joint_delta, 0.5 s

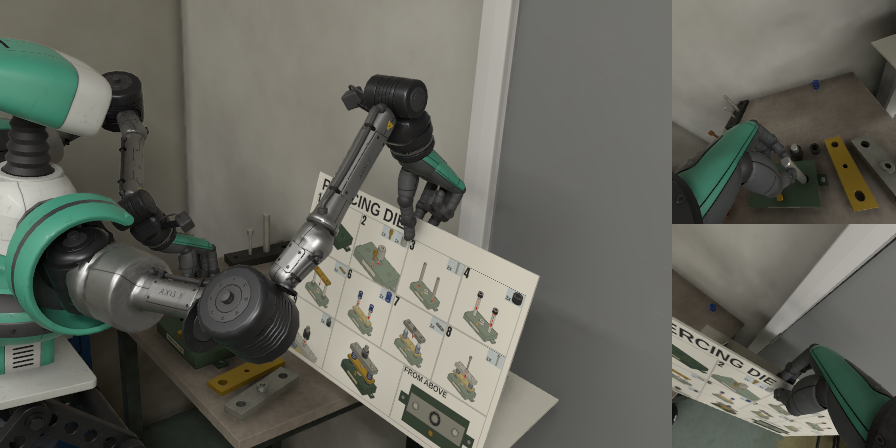R joints 111 75 -62 90 87 -106 12, 443 -439 403, -18 -1 -98, 98 2 -18, 0, tips 16 39 124, 24 50 126, 6 52 124, -10 43 56, -22 42 51. L joints 111 23 -107 140 55 -92 145, 330 -15 136, 9 -25 -96, -94 -34 0, 4, tips 17 -33 124, 17 -58 125, 7 -45 63, -10 -43 56, -22 -42 50. Torso joints 255. Base. Camera -303 -1242 907, 55 73 -42, 81 -59 4

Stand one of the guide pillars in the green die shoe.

R502498501498500497500500t509536480i492478488m498486492r500499500l501499501 L494477493481498492499496t501485495i502514494m500500500r500500500l500500500 B500500500
